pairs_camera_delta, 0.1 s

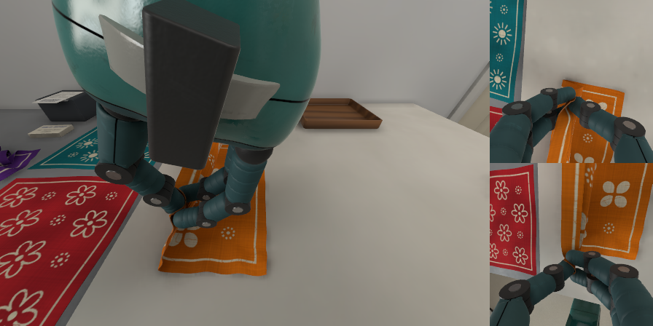R -54 32 146, -34 64 69, 94 21 27, 0, tips 0 -4 144, 12 2 145, -12 5 145. L -44 -133 358, -20 63 75, 98 11 17, 0, tips 0 5 144, 12 -4 145, -12 -5 146. Base. Head 0 38. Camera 1036, 0 -79 -61

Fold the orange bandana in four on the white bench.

R: position x=-20 y=-8 z=-6 rotation rx=+1.0 ry=+1.8 rz=-2.4 thumb thumb_x=+0 thumb_y=+9 thumb_z=-4 index index_x=+0 index_y=-6 index_z=-4 middle middle_x=+0 middle_y=-8 middle_z=-4 | L: position x=-21 y=-8 z=-5 rotation rx=-1.0 ry=+2.5 rz=-2.5 thumb thumb_x=+0 thumb_y=-9 thumb_z=-5 index index_x=+0 index_y=+7 index_z=-3 middle middle_x=+0 middle_y=+8 middle_z=-3 | base forward=+0 left=+0 turn_left=+0.0 | head pan=+0.0 tilt=-0.1
